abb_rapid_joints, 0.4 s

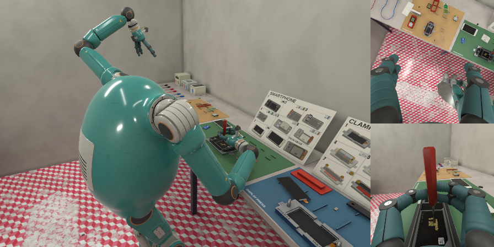R joints 30 20 -16 85 112 -55 7, 489 1 93, 22 98 3, 98 -22 -2, 9, tips 0 -14 128, 12 12 130, -12 13 130. L joints 79 130 -35 102 -61 96 -72, 311 500 477, 42 5 -91, 14 -99 1, 126, tips 0 75 145, 12 -74 147, -12 -74 147. Torso joints 471. Base. Camera -296 -726 626, 53 74 -42, 81 -59 -2
T_ROB_R: MoveAbsJ [29.6,20.2,-16.5,84.7,112.4,-55.2,6.7], vmax, fine, tool0;
T_ROB_R: g_MoveTo 9.5;
T_ROB_R: Set_thumb [0.0,-14.1,128.2];
T_ROB_R: Set_index [11.5,12.3,130.0];
T_ROB_R: Set_middle [-11.5,12.6,130.0];
T_ROB_L: MoveAbsJ [79.3,130.0,-34.9,102.1,-60.8,95.9,-72.3], vmax, fine, tool0;
T_ROB_L: g_MoveTo 126.1;
T_ROB_L: Set_thumb [0.0,75.2,145.4];
T_ROB_L: Set_index [11.5,-74.1,146.5];
T_ROB_L: Set_middle [-11.5,-74.1,146.5];
Set_torso [471.0];
Set_base [0.0,0.0,0.0];

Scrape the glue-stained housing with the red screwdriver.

T_ROB_R: MoveAbsJ [28.0,22.2,-14.5,85.5,114.0,-57.6,6.2], vmax, fine, tool0;
T_ROB_R: g_MoveTo 0.0;
T_ROB_R: Set_thumb [0.0,2.1,117.0];
T_ROB_R: Set_index [11.5,-1.2,122.9];
T_ROB_R: Set_middle [-11.5,-1.9,122.0];
Set_base [-0.1,-0.1,0.0];
